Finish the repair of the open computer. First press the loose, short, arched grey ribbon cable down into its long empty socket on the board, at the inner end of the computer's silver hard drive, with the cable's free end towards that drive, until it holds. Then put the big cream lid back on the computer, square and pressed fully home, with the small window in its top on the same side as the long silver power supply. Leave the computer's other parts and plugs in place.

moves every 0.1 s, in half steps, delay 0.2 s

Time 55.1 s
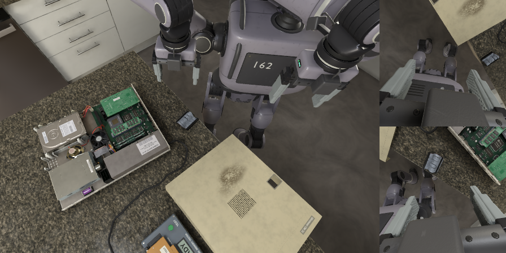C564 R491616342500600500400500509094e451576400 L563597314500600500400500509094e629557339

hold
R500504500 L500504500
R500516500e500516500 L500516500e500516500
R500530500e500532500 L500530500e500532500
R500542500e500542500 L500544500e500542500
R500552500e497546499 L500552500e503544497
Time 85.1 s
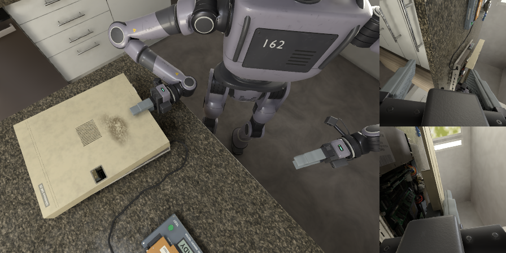C564 R454639327417495444503400505008e442623396 L585647288415547477455412488094e692597331

R500496500498502512500
hold
R499496498497500508500
R500494500497500508500
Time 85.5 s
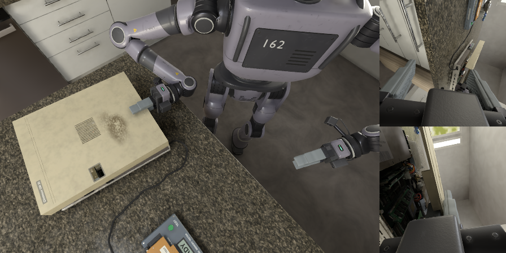C564 R454639327417493445505400505008e442624397 L585647288415547477455412488094e692597331

R500494500
R500496500497500508500
hold
hold
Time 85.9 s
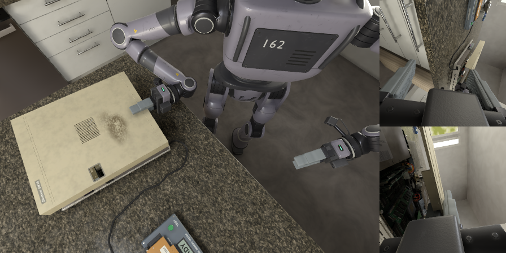C564 R454639327417492445507400505008e442624397 L585647288415547477455412488094e692597331

R497504503497502503500
R495512504496502502500
R495518504496502502500e505514513
R497520503496500502500e507516517
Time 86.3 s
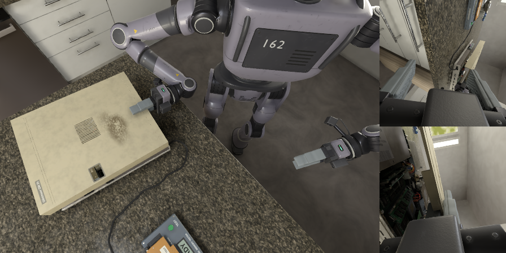C564 R454640327417492445506400505008e442624397 L585647288415547477455412488094e692597331

R499520503e508518514
R501516502e508518509
R500506500498500505500e504510509
Re502504506
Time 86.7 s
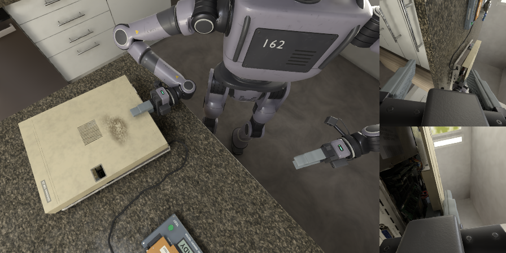C564 R453646328416495446503400505008e444628400 L585647288415547477455412488094e692597331

R500496500
hold
R501498502497502503500
R501502502496502502500
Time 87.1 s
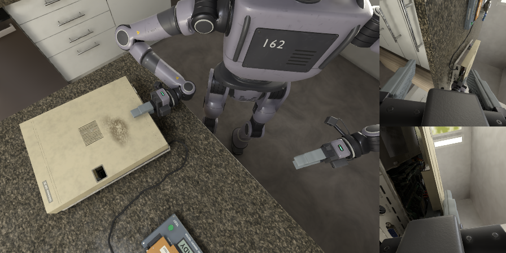C564 R453647328416495446504400504008e444628400 L585647288415547477455412488094e692597331

R500506500496502500500e506514508
R502510499e508518514
R503510501e509518516
R503508501e508516514
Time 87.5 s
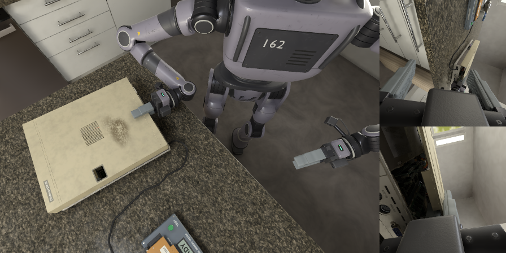C564 R453648328415497447501400505008e445630401 L585647288415547477455412488094e692597331

R501506502e508514509
R500502500e506510508
Re502504506
hold
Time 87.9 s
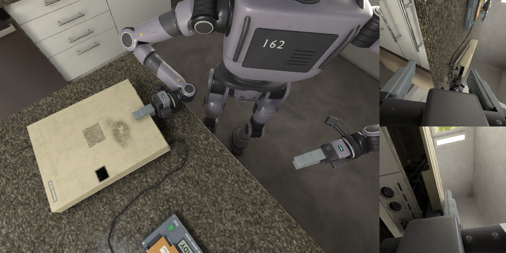C564 R453651328415497447501400505008e448633404 L585647288415547477455412488094e692597331

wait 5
R500494500500500500512e501500506
R500490500e502502510
R501490502e505504511
R503490501e507508510
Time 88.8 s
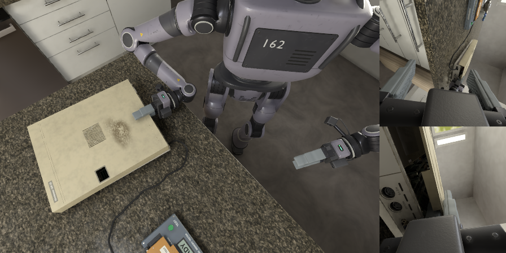C564 R453650328415499447499400503008e448633405 L585647288415547477455412488094e692597331

R514492507e516520517
R527500517e526532526
R533504521e532536530
R538506523500498500500e537536532
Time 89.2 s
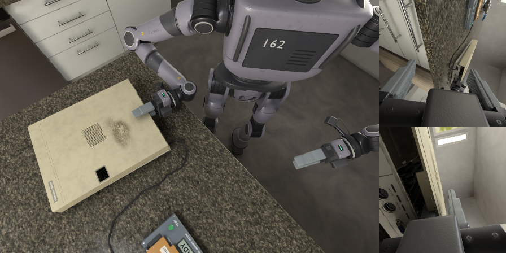C564 R455649329415498447500400504021e451637408 L585647288415547477455412488094e692597331

R541508524e541536535
R540508522e545534533
R537504521e546530532
R535498520501502502479e549528533
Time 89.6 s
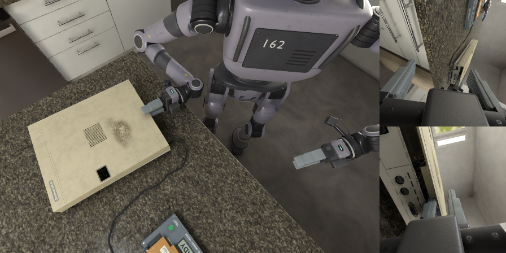C564 R462650333416497447500400504021e457643414 L585647288415547477455412488094e692597331

R523472512502512504500e565544520
R504448500501524506500e581562500
R473442483502526504500e570558477
R446452464506520498500e551544461
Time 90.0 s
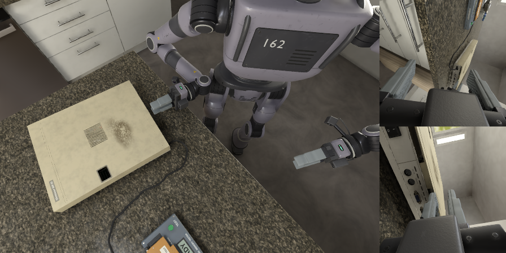C564 R468648337413496450502400504009e469651420 L585647288415547477455412488094e692597331

R423472452507510486500e515526454
R410490447510502476500
R419498452513500464500
R435500460517500454500
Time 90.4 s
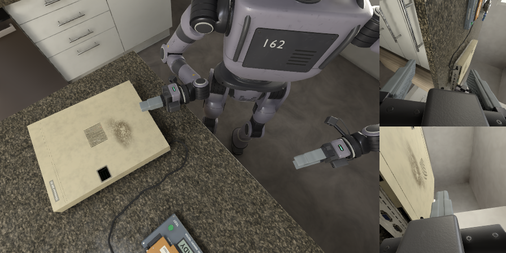C564 R455638329407503464497400499000e479661410 L585647288415547477455412488094e692597331

R453504470520498450500
R462506477520496450500
R464512481520496450500
R466516482521494452500
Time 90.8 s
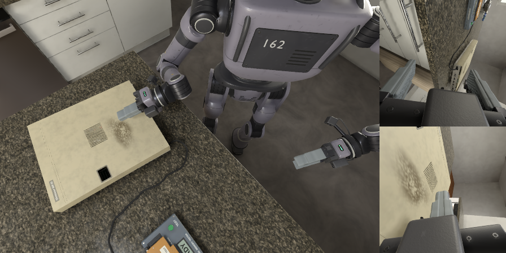C564 R442639321414538466465407486000e476662393 L585647288415547477455412488094e692597331

R499504498502500499500
hold
hold
hold
